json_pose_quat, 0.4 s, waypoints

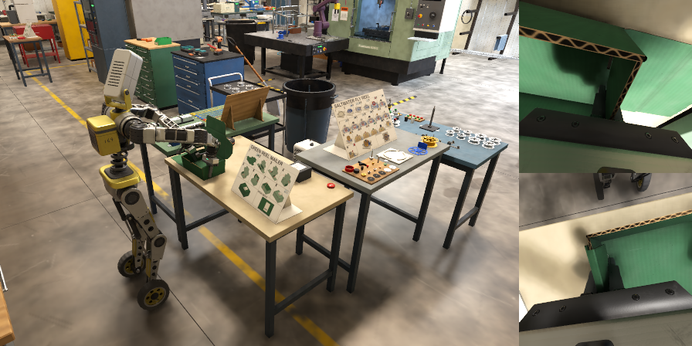R 451 -170 28, -21 -1 -98, -6 100 0, 11. L 483 67 26, 33 1 -94, -4 100 0, 3. Base. Camera -506 -1920 1120, 54 69 -48, 79 -61 0
{"right": {"position": [0.451, -0.170, 0.028], "rotation": [0.104, 0.032, -0.994, 0.002], "gripper": 0.011}, "left": {"position": [0.483, 0.067, 0.026], "rotation": [0.166, -0.020, 0.986, 0.004], "gripper": 0.003}, "base": [0.000, 0.000, 0.000]}

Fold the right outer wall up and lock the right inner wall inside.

{"right": {"position": [0.452, -0.168, 0.024], "rotation": [0.104, 0.036, -0.994, 0.003], "gripper": 0.006}, "left": {"position": [0.483, 0.068, 0.023], "rotation": [0.174, -0.019, 0.985, 0.002], "gripper": 0.000}}
